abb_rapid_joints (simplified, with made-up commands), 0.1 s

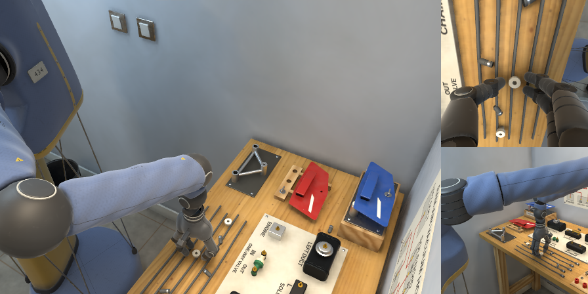R joints 98 50 -124 114 -62 -6 -6, 650 -317 28, 0 1 -100, -92 39 0, 36, tips 0 -30 177, 15 28 178, -15 28 178. Torso joints 828. Base. Camera 793 -991 1067, -8 74 -66, 99 11 0
MoveAbsJ [98.4,49.6,-124.0,114.0,-62.3,-6.1,-6.0], v10, fine, tool0;
g_MoveTo 35.6;
Set_thumb [0.0,-29.8,176.6];
Set_index [15.2,28.2,177.9];
Set_middle [-15.2,28.2,177.9];
Set_torso [827.7];
Set_base [0.0,0.0,0.0];

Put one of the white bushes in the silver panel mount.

MoveAbsJ [98.3,49.6,-124.0,113.8,-62.2,-6.0,-6.2], v20, fine, tool0;
g_MoveTo 24.8;
Set_thumb [0.0,-21.8,176.6];
Set_index [15.2,20.2,177.9];
Set_middle [-15.2,20.2,177.9];
